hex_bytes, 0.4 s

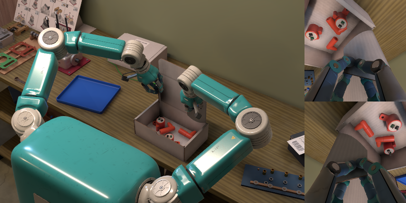R 133 1099 1276, 9 90 42, -84 -16 52, 5, tips 0 -7 123, 10 0 126, 0 12 125, -13 0 126. L 5 1098 1377, 41 90 16, -65 17 74, 5, tips 0 7 123, 10 0 125, 0 -12 125, -12 0 125. Base. Camera 1296, -1 64 76, 100 1 0

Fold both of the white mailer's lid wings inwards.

8727357928128D83E8ACB8006E97FB9358007C68008E47EB7128007D786F8C878F8088DCC0BAC580091A80D9368007D880071C7F26F48007DE800800800
